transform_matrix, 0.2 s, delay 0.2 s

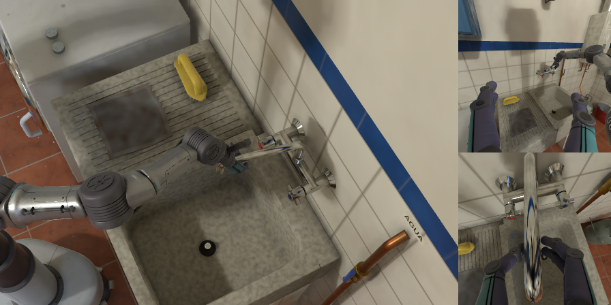R 312 -604 527, 33 -43 -84, -80 -60 -1, 15, tips 0 -14 96, 8 13 97, -8 12 97. L 281 77 713, 31 -95 -7, -95 -31 -6, 83, tips 0 50 96, 8 -49 97, -8 -49 97. Camera -224 -692 1738, 41 9 -91, 31 -95 5
right matrix: 0.500 -0.799 0.334 0.312 -0.676 -0.601 -0.427 -0.604 0.542 -0.012 -0.840 0.527; gripper: 0.015; thumb: 0.000 -0.014 0.096; index: 0.008 0.013 0.097; middle: -0.008 0.012 0.097
left matrix: -0.038 -0.949 0.312 0.281 -0.086 -0.308 -0.948 0.077 0.996 -0.063 -0.070 0.713; gripper: 0.083; thumb: 0.000 0.050 0.096; index: 0.008 -0.049 0.097; middle: -0.008 -0.049 0.097

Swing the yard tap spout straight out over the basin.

right matrix: 0.647 -0.699 0.305 0.293 -0.580 -0.711 -0.398 -0.619 0.495 0.081 -0.865 0.526; gripper: 0.013; thumb: 0.000 -0.012 0.096; index: 0.008 0.012 0.097; middle: -0.008 0.013 0.097
left matrix: -0.038 -0.949 0.312 0.281 -0.086 -0.308 -0.948 0.077 0.996 -0.062 -0.070 0.713
